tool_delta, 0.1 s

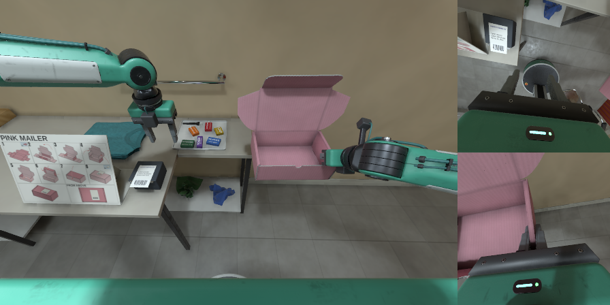R 332 431 382, 0 72 69, 100 0 0, 9. L -206 359 396, 0 100 1, 100 0 0, 60. Base. Head 0 47. Camera 680, 0 73 68, 100 0 0

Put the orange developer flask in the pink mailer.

R500500499500500500491 L499500500500500500500 B505499500
